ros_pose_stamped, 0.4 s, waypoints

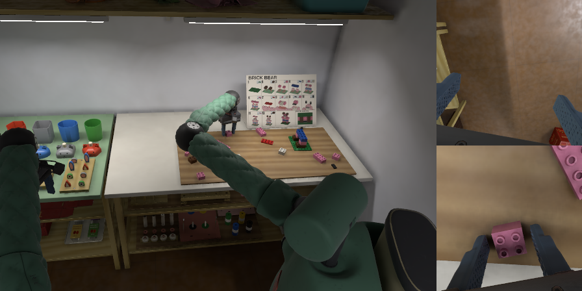R 445 -1018 26, 0 0 -100, 80 59 0, 50. L 865 -52 326, 0 0 -100, 0 100 0, 110. Base. Camera 268 564 1071, 12 -81 -58, -98 -18 6
right_pose: {position: {x: 0.4447, y: -1.0183, z: 0.0262}, orientation: {x: 0.450, y: 0.893, z: 0.000, w: 0.001}}
right_gripper: {position: 0.0496}
left_pose: {position: {x: 0.8649, y: -0.0516, z: 0.3261}, orientation: {x: 0.000, y: -1.000, z: -0.001, w: 0.001}}
left_gripper: {position: 0.1100}
base: {forward: 0.0000, left: 0.0000, turn_left: 0.000}

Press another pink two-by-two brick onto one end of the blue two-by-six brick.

right_pose: {position: {x: 0.4449, y: -1.0186, z: 0.0263}, orientation: {x: 0.450, y: 0.893, z: 0.000, w: 0.000}}
right_gripper: {position: 0.0096}
